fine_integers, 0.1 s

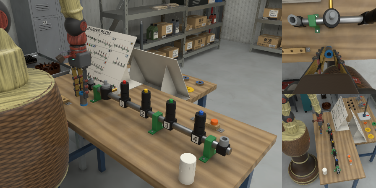R 331 152 94, 0 0 -100, 22 -98 0, 28. Base. Camera -4 -799 558, 50 75 -43, 83 -55 0
33095,15188,9383,31194,3409,-41,2795,0,0,0

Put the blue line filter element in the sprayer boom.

35455,15444,13137,31170,3405,-105,26,1,-8,0
